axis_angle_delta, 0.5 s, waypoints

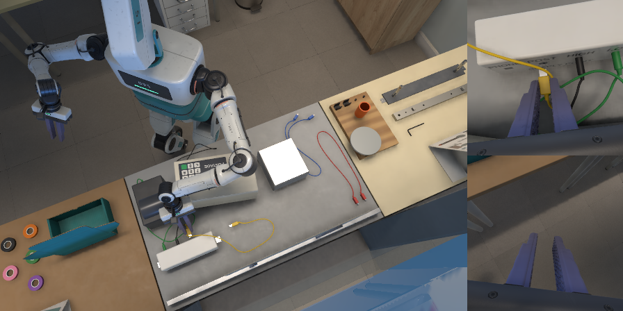R 409 -332 210, 42 -11 -90, 13 -97 18, 24. L 541 301 66, 31 32 -90, 71 -71 -1, 16. Base. Camera 624 563 1458, -31 -14 -94, -38 93 -1

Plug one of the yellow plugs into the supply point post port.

right position: 0.0 0.0 0.0
left position: 0.3 0.3 -0.8; rotation: 0.54 -0.84 0.00 0.5; gripper: 0.8
base: 0.0 0.0 0.0
